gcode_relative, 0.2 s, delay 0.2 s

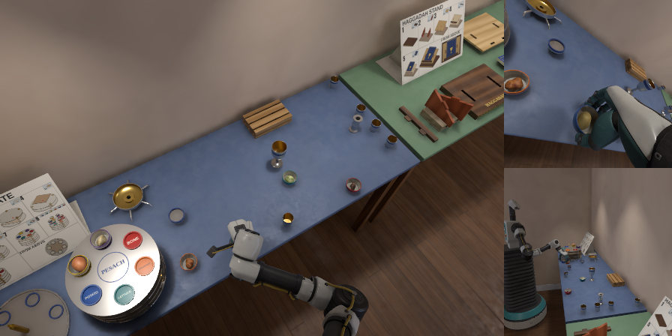R 404 -446 103, -9 5 -99, 81 -58 -10, 53, tips 15 12 124, 21 79 125, 3 80 126, -13 73 122, -27 75 109. Base. Camera 121 -127 1268, 31 -43 -85, -79 -61 2

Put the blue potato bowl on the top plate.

G91 G1 X15.9 Y15.7 Z7.9 A1.0 B0.1 C6.8 S37.7
